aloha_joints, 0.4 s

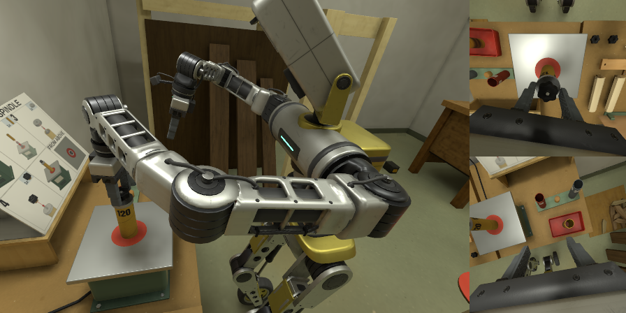R joints 106 63 -82 123 -86 97 64, 396 -242 360, 28 -1 -96, -6 -100 0, 72. L joints 96 4 -84 61 -88 98 -134, 516 -9 302, 0 0 -100, 21 98 0, 46. Torso joints 425. Base. Camera 375 458 695, -23 -82 -52, -97 21 10
[1.671, 0.066, -1.474, 1.068, -1.533, 1.708, -2.346, 0.42, 1.848, 1.098, -1.427, 2.151, -1.504, 1.699, 1.117, 0.66, 0.425, 0.000, 0.000, 0.000]

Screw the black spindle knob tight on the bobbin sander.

[1.674, 0.067, -1.480, 1.069, -1.528, 1.705, -1.851, 0.42, 1.848, 1.098, -1.427, 2.151, -1.504, 1.699, 1.117, 0.66, 0.425, 0.000, 0.000, 0.000]
